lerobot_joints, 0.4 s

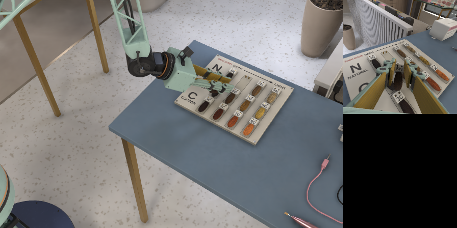R joints -65 56 119 19 -53 -3, 504 795 79, 58 61 -54, 74 -67 2, 25. Torso joints 227. Camera 914 -45 1082, -38 49 -78, 81 58 -3
{"j1.pos": -64.6, "j2.pos": 56.5, "j3.pos": 118.7, "j4.pos": 18.9, "j5.pos": -52.6, "j6.pos": -3.3, "grip.pos": 14, "t1.pos": 227.5}

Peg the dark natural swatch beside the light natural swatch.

{"j1.pos": -56.7, "j2.pos": 57.6, "j3.pos": 112.0, "j4.pos": -14.3, "j5.pos": -47.2, "j6.pos": 3.2, "grip.pos": 0, "t1.pos": 227.5}
